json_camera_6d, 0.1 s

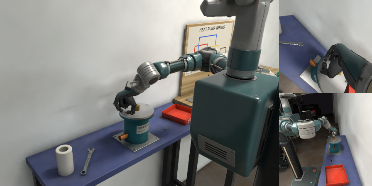R -61 88 1045, -1 93 37, -82 -22 53, 10, tips 18 29 106, 18 66 108, 6 43 74, -10 40 66, -22 39 59. Camera 1407, 2 -93 -38
{"arm": {"position": [-0.061, 0.088, 1.045], "rotation": [-0.576, 0.298, -0.761, -0.818, -0.220, 0.532], "gripper": 0.010, "thumb": [0.018, 0.029, 0.106], "index": [0.018, 0.066, 0.108], "middle": [0.006, 0.043, 0.074], "ring": [-0.010, 0.040, 0.066], "little": [-0.022, 0.039, 0.059]}}

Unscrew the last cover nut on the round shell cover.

{"arm": {"position": [-0.061, 0.091, 1.045], "rotation": [-0.904, 0.155, -0.399, -0.428, -0.336, 0.839], "gripper": 0.010, "thumb": [0.018, 0.029, 0.106], "index": [0.018, 0.066, 0.108], "middle": [0.006, 0.043, 0.074], "ring": [-0.010, 0.040, 0.066], "little": [-0.021, 0.039, 0.059]}}
